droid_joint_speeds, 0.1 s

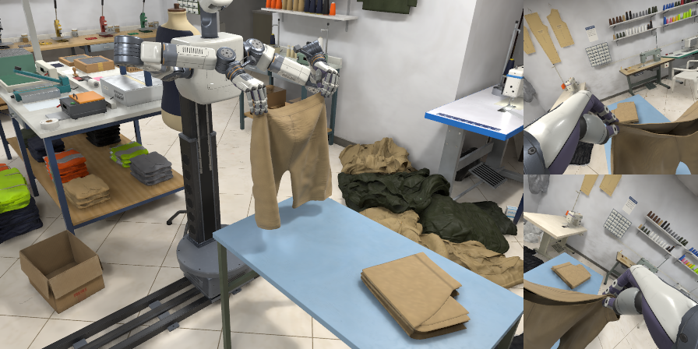R joints 123 49 -115 120 -129 60 -93, 588 -159 1258, 34 9 -93, 94 0 35, 0, tips 16 40 126, 23 53 127, 4 48 125, -13 47 122, -28 49 110. L joints 53 44 -31 120 47 -74 55, 588 153 1257, 31 -42 -85, -94 0 -34, 0, tips 16 -38 125, 22 -51 126, 6 -50 127, -13 -47 122, -28 -49 109. Torso joints 826. Base. Camera 1642 -1058 1725, -68 58 -46, 65 76 0

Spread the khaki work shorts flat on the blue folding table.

[0.00, 0.00, 0.00, 0.00, 0.00, 0.00, 0.00, 1.00, 0.000, 0.000, 0.000, 0.000, 0.000, 0.000, 0.000, 0.000, 0.000, 0.000, 0.000, 0.000, 0.000, 0.000, 0.000, 0.00, 0.00, 0.00, 0.00, 0.00, 0.00, 0.00, 1.00, 0.000, 0.000, 0.000, 0.000, 0.000, 0.000, 0.000, 0.000, 0.000, 0.000, 0.000, 0.000, 0.000, 0.000, 0.000, 0.000, 0.000, 0.000, 0.00]
